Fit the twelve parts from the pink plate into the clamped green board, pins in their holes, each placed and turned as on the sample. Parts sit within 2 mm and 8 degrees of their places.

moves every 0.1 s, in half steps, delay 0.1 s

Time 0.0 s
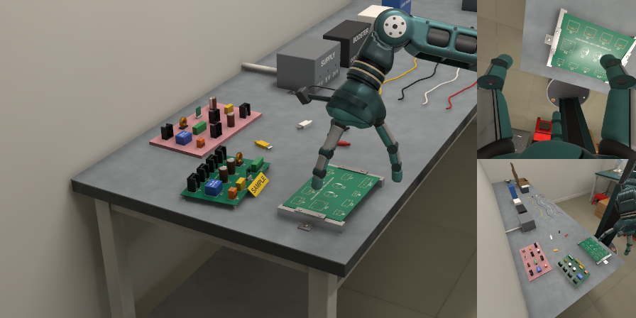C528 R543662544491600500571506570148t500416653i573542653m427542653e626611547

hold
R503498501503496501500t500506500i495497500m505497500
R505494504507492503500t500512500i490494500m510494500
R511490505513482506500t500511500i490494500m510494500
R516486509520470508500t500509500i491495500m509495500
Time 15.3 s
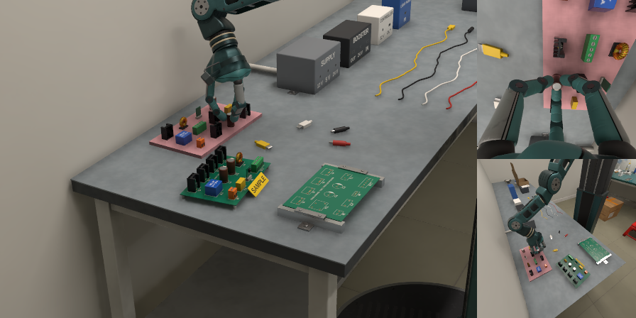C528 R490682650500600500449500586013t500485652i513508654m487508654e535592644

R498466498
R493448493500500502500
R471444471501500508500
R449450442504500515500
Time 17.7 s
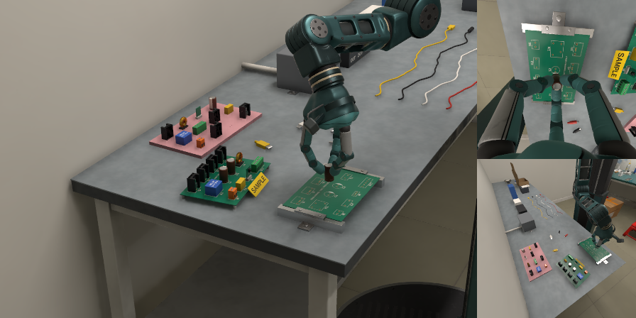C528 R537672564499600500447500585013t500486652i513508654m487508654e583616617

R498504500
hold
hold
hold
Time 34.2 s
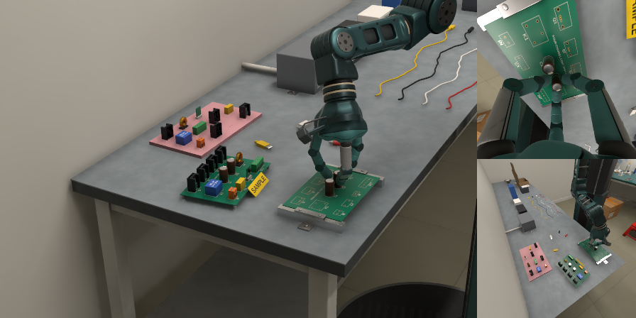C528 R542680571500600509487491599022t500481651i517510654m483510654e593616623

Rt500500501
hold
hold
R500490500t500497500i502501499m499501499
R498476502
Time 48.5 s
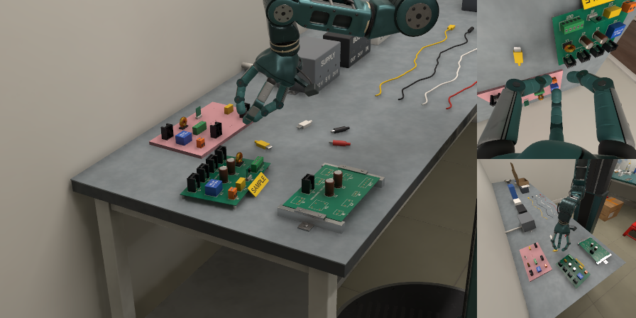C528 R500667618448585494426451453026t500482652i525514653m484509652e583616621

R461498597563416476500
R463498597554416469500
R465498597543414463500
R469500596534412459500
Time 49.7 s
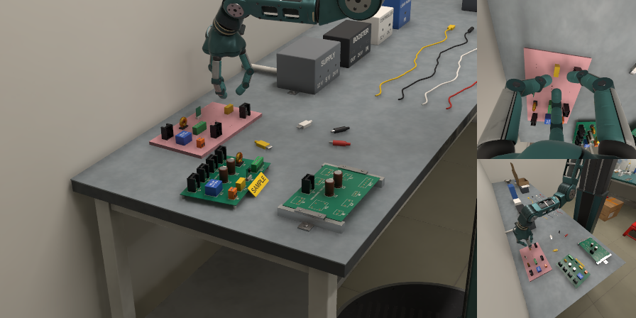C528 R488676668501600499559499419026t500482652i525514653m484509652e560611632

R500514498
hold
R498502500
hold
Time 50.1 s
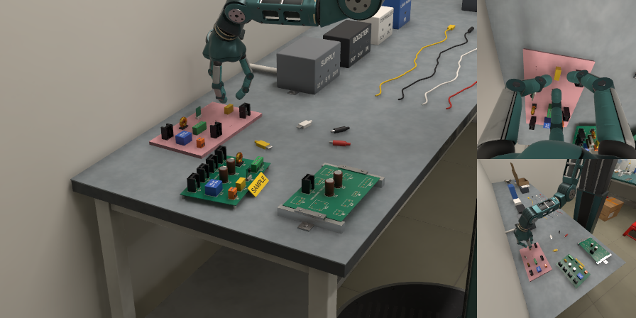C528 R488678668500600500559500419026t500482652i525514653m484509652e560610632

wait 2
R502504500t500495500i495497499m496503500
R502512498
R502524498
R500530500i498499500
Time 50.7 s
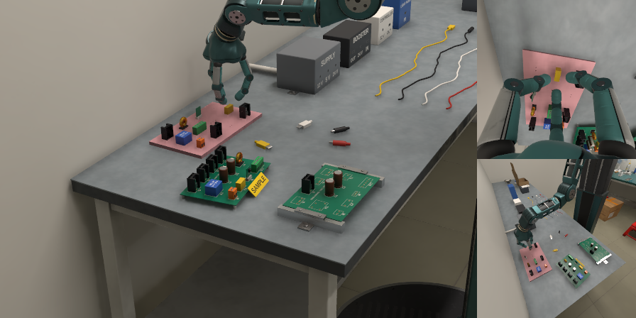C528 R489679668500600500559500419028t500479652i522513652m482510652e560610632

R500528500
R500520500
R500510500
hold
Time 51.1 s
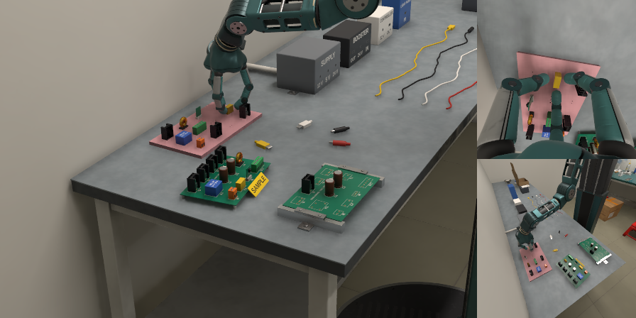C528 R488685668500600500559500419029t500477652i520512652m480511652e559610632

hold
Rt500504502i496498501m504498501
hold
Rt500504501
Rt500506500i495497500m505497500
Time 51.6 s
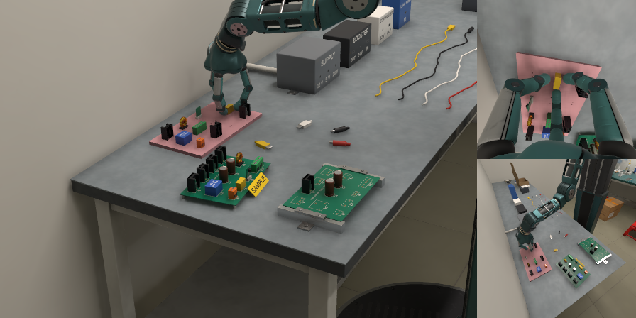C528 R489685668500600500559500419024t500480654i518510653m482510653e559610632

Rt500507499i495497499m505497499
Rt500507499m504498499
hold
Rt500507498i497498499m502499499
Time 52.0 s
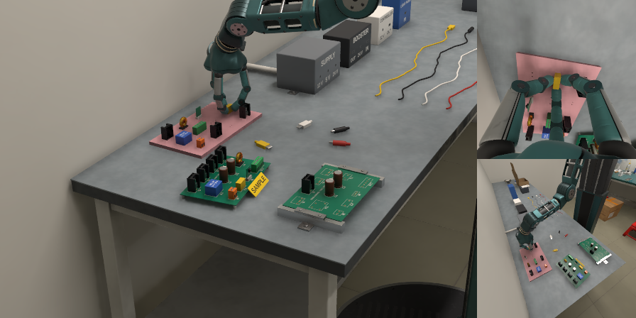C528 R489685668500600500559500419013t500486653i514508653m487508653e559610632

Rt500509497i495497498m503498498
Rt500510496i493496497m505497497
Rt500510495i492495496
Rt500511495m506497497
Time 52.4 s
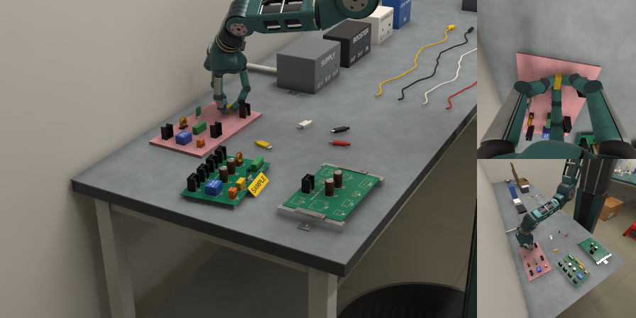C528 R488685668500600500559500419012t500489653i514508653m487507653e559610632

R500498500t500511494
R500490500
R500478500
R501456496
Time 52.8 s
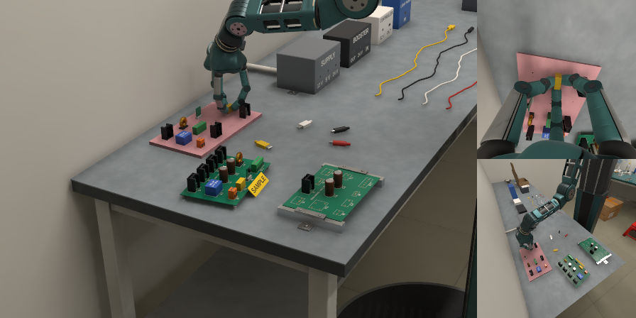C528 R488684668500600500559500419011t500490653i514508653m487507652e559610632

R502440486500506502500
R510436457502528511500
R517444424504552521500
R525460401500568533500
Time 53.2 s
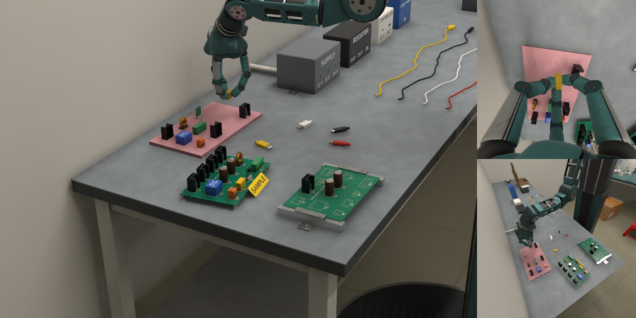C528 R489673664496600501552503415011t500491652i515508654m487507652e564612630

R527476391495574542500
R529490391486574546500
R533498394475574548500
R537502395462572546500
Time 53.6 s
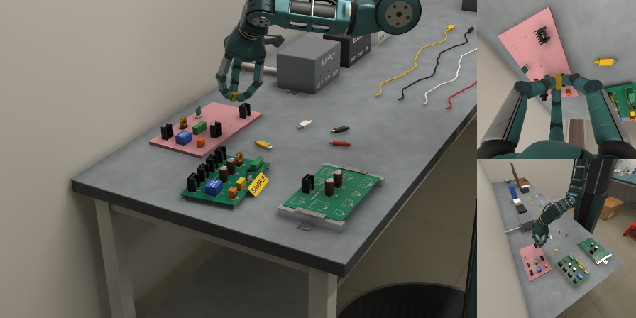C528 R494667642470595506502507400011t500491652i515508654m487507652e577616622

R539504393450570542500
R542504389438568532500
R546504388429564520500
R550504389426562505500
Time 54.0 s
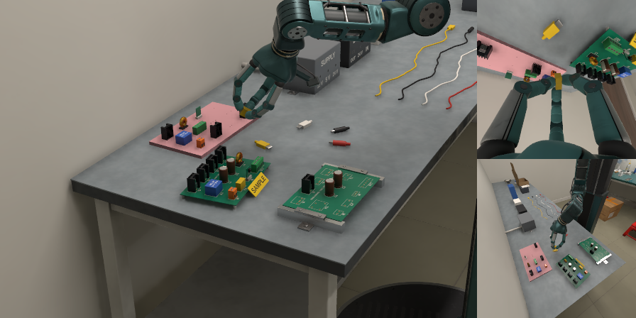C528 R501667620444583499456469416011t500491652i515508654m487507652e590617621

R553504392422562491500
R555502394426562473500
R559500395432562460500
R558498398446564448500
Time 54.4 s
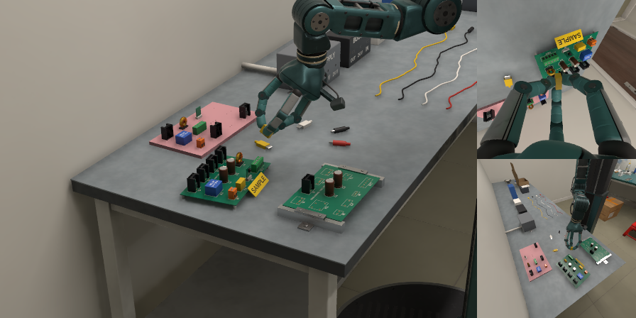C528 R512667596443580483426440469011t500491652i515508654m487507652e594616623

R560498401458568440500
R561498405472570438500
R562500411486570439500
R565504416500574443500
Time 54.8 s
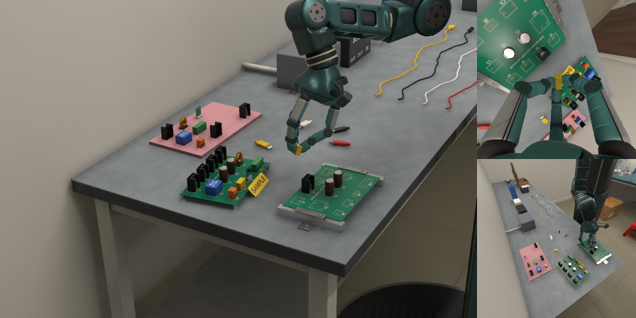C528 R526667576466592479408472526011t500491652i515508654m487507652e588616620

R571510421509576447500
R569522433513572460500
R558534445515562472500
R538544468511540486500
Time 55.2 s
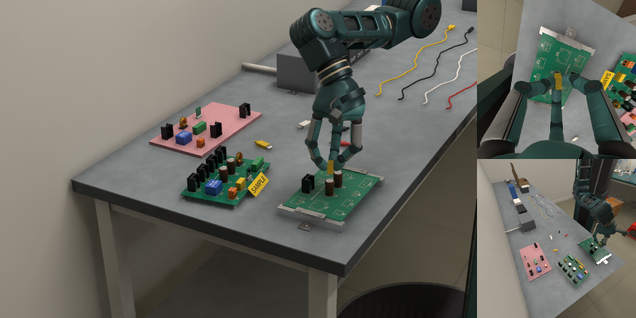C528 R540669560494600495429499571011t500491652i515508654m487507652e583616616

R517548487503518494500
R505540497
R500526500
R500512500
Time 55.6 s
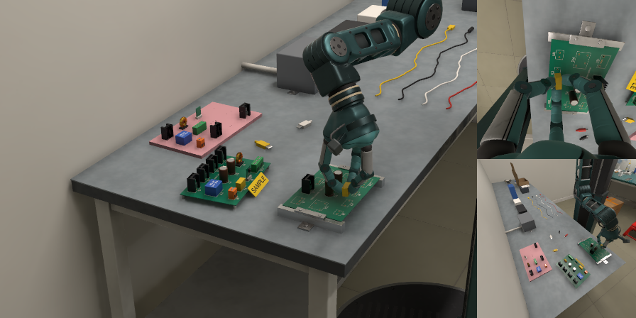C528 R546678556500600501443499582011t500491652i515508654m487507652e584616615

R500506500
hold
hold
hold
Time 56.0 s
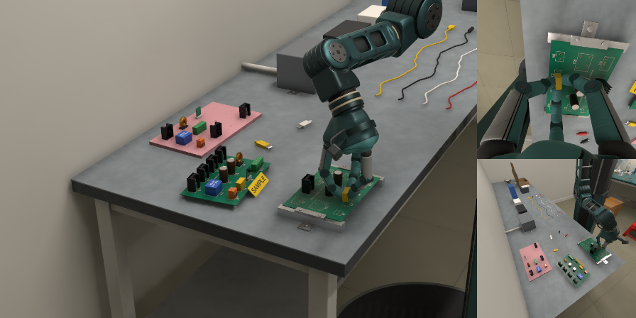C528 R546680556500600500443500582011t500491652i515508654m487507652e584616615

hold
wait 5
R500500498501506504500
R503500496503514507500
R505500497505516509500
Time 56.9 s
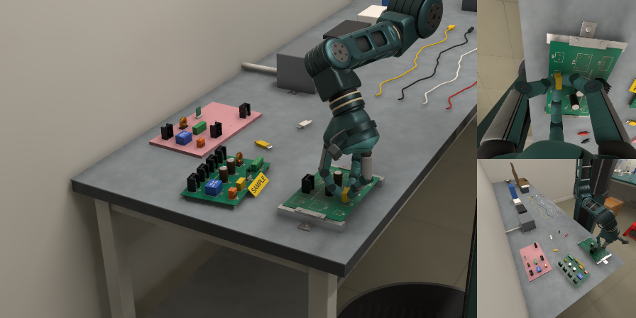C528 R545680556498600501446498584011t500491652i515508654m487507652e584616616

R504498499505514509500
R502498498503510507500
R500500500501506504500
hold
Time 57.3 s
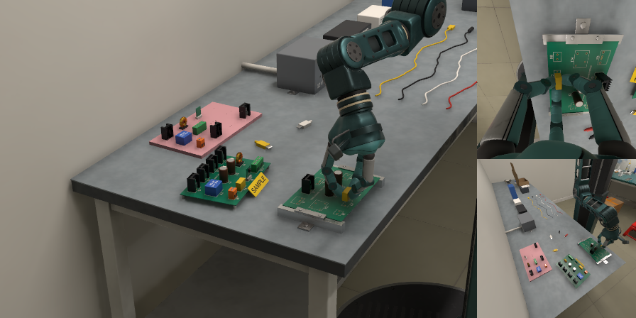C528 R546680555493600504454493588011t500491652i515508654m487507652e586616617

R500500500
hold
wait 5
R500502500500502500500
R500504500
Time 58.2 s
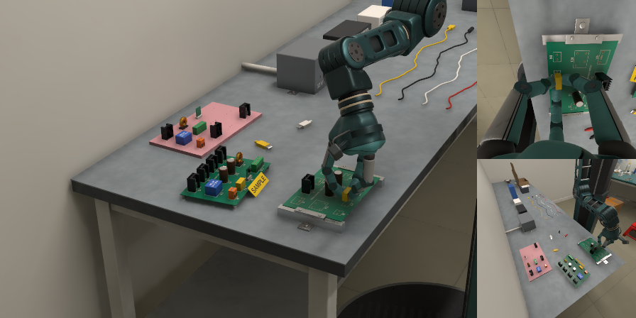C528 R546680555492600504454493589011t500491652i515508654m487507652e587616617

R500506500
R500506500
R500506500
R500506500
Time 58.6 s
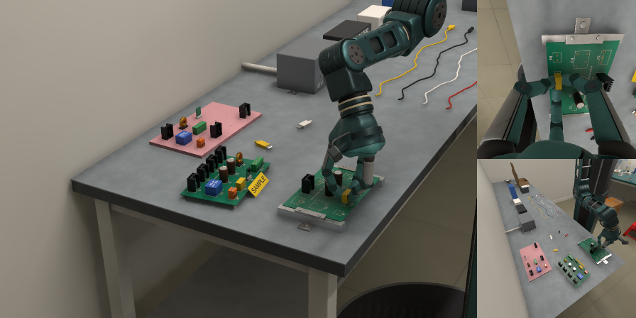C528 R546681555492600504455493589011t500491652i515508654m487507652e586616617

R500506500
R500504500
R500504500
hold
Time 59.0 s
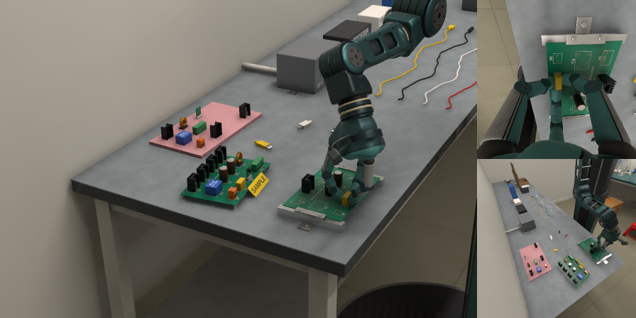C528 R546682555492600504455493589011t500491652i515508654m487507652e586616617

hold
hold
Rt500495499i504502499m496502499
hold
hold
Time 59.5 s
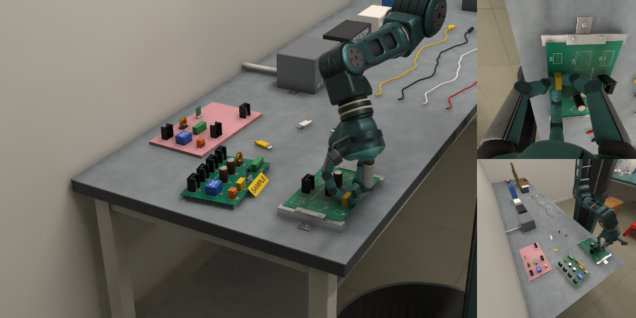C528 R546682555492600504455493589012t500490652i515509653m487508652e586616617

Rt500494500i503502501m497502501
Rt500495501i501501500
Rt500497501m499500501
hold
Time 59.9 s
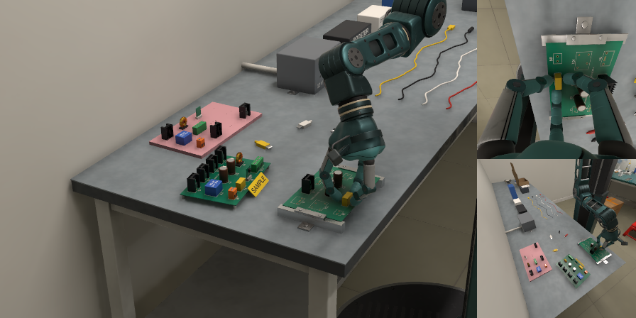C528 R546682555492600504455493589022t500483651i519511653m483510652e586616617

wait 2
R500490500t500497500m499501500
R500476502
R495454503498494500500
R486440510498484502500
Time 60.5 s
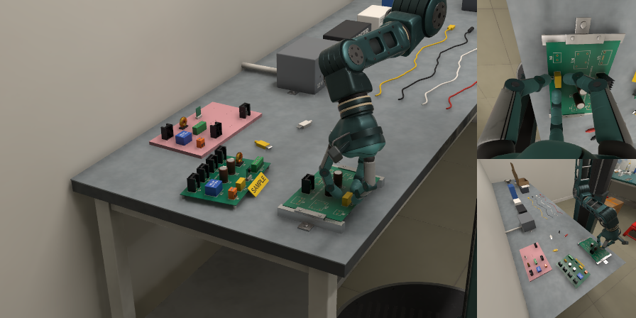C528 R546680555492600504455493589025t500480652i519511653m482510653e587616618

R463444524490458510500
R443458539484430522500
R430476551484416532500
R424488552491412541500
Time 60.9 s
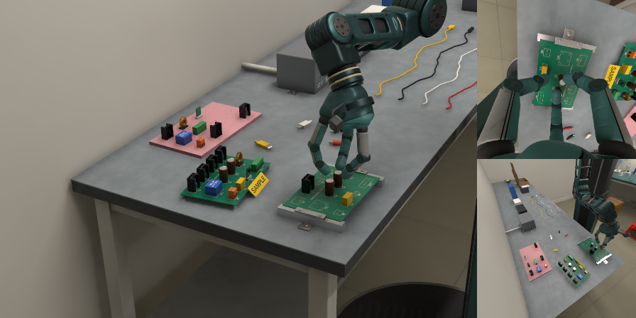C528 R539669560485599493431494572026t500479652i519511653m482511653e586616618

R421494555500410549500
R421498557511412553500
R421502559526414551500
R420504563538414549500
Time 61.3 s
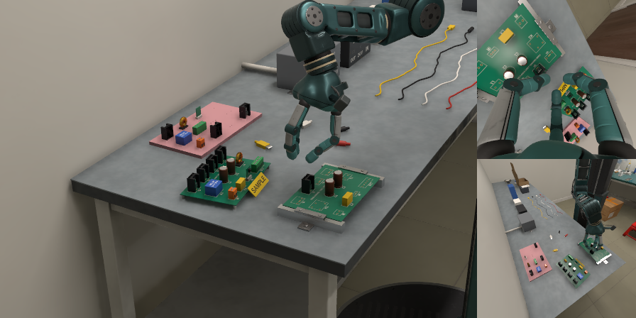C528 R522667571464590474407467518026t500479652i519511653m482511653e585616619

R417502569550414541500
R414500572560416531500
R416498575566416518500
R418498575566414503500
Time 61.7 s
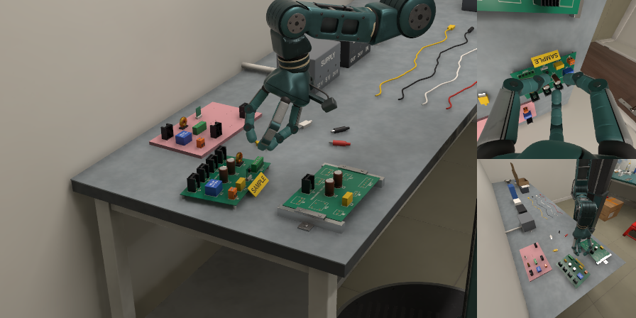C528 R505667585454586476430449450026t500479652i519511653m482511653e579616617

R420498577563412489500
R421498580556412479500
R422502584548408472500
R428508585538408468500
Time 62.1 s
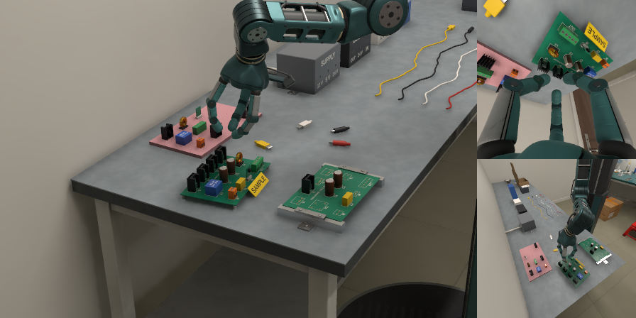C528 R489667602471595490477483404026t500479652i519511653m482511653e564612612

R435514582526412470500
R445522574515422474500
R460532552509444485500
R476536532505464495500
